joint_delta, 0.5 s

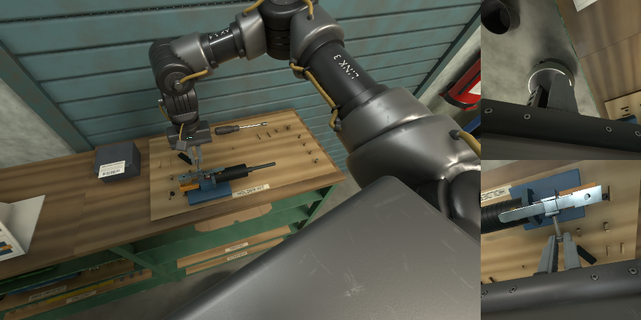R joints 104 14 -111 96 -70 17 6, 510 -108 117, -8 2 -100, 24 97 0, 10. L joints 125 52 -121 125 -76 16 17, 430 358 192, 0 0 -100, 63 -78 0, 0. Torso joints 754. Base. Head -30 52. Camera 116 -37 593, 53 -31 -79, -50 -87 0

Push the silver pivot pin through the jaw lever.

R500500503511499497506490 L500500500500500500500501 B500500500
